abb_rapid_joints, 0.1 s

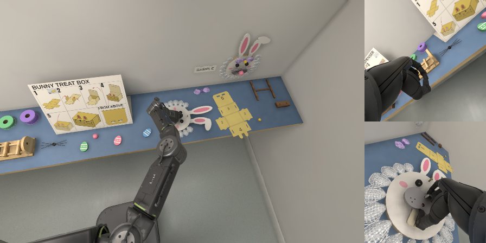R joints 87 41 -121 58 70 -75 127, 592 -460 25, 9 -1 -100, -14 -99 -1, 30, tips 12 11 91, 13 68 91, 5 37 55, -9 35 48, -18 35 44. L joints 106 100 -113 137 57 -59 46, 394 349 151, 0 0 -100, -100 0 0, 0, tips 14 -34 90, 17 -43 92, 6 -37 57, -8 -35 51, -18 -34 46. Torso joints 763. Base. Camera 145 -347 1019, 38 -15 -91, -22 -97 7
T_ROB_R: MoveAbsJ [86.9,40.9,-121.1,57.7,70.0,-75.0,127.0], vmax, fine, tool0;
T_ROB_R: g_MoveTo 29.5;
T_ROB_R: Set_thumb [11.8,10.6,91.0];
T_ROB_R: Set_index [12.8,68.4,91.4];
T_ROB_R: Set_middle [5.5,37.0,54.9];
T_ROB_R: Set_ring [-8.7,35.1,48.0];
T_ROB_R: Set_little [-18.5,34.5,43.7];
T_ROB_L: MoveAbsJ [106.5,100.0,-113.2,137.2,57.3,-59.1,45.5], vmax, fine, tool0;
T_ROB_L: g_MoveTo 0.0;
T_ROB_L: Set_thumb [14.2,-34.3,89.8];
T_ROB_L: Set_index [17.4,-43.2,91.5];
T_ROB_L: Set_middle [5.8,-37.2,56.7];
T_ROB_L: Set_ring [-8.5,-34.9,50.6];
T_ROB_L: Set_little [-17.8,-34.0,45.7];
Set_torso [763.5];
Set_base [0.0,0.0,0.0];

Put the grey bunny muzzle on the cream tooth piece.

T_ROB_R: MoveAbsJ [88.0,41.5,-121.0,59.0,69.8,-76.0,127.0], vmax, fine, tool0;
T_ROB_R: g_MoveTo 34.0;
T_ROB_R: Set_thumb [12.2,6.5,91.5];
T_ROB_R: Set_index [12.6,69.4,91.4];
T_ROB_R: Set_middle [5.5,36.0,60.9];
T_ROB_R: Set_ring [-8.7,34.1,50.9];
T_ROB_R: Set_little [-17.5,32.5,48.7];
T_ROB_L: Set_thumb [14.6,-36.0,89.0];
T_ROB_L: Set_index [16.8,-42.2,90.0];
T_ROB_L: Set_middle [5.8,-37.2,56.3];
T_ROB_L: Set_ring [-8.6,-34.7,49.9];
T_ROB_L: Set_little [-17.6,-34.3,45.2];
Set_base [0.0,0.1,0.0];
